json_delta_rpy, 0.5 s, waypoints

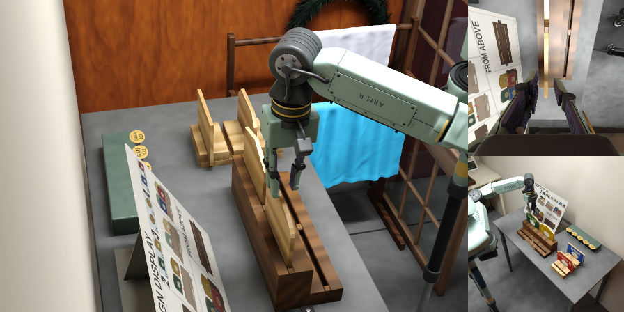R 657 116 243, 1 0 -100, -100 0 -1, 26. Base. Camera 971 972 1006, -20 -76 -62, -97 23 2

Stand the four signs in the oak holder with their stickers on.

{"arm": {"position": {"x": 0.0, "y": 0.1, "z": 6.3}}}
